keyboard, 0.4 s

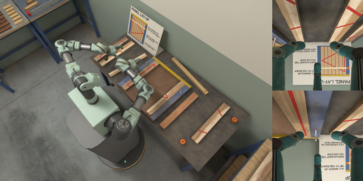R -77 1202 890, 48 73 48, -34 -35 87, 67, tips 0 -42 146, 36 21 147, -35 21 146. L -237 1174 1023, 51 73 45, -84 33 42, 61, tips 0 39 147, 34 -19 147, -33 -19 147. Base. Camera 2163, -7 88 47, 100 8 0

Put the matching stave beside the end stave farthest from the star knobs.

R> a3 f1 w4 L> a3 f2 w4 x1
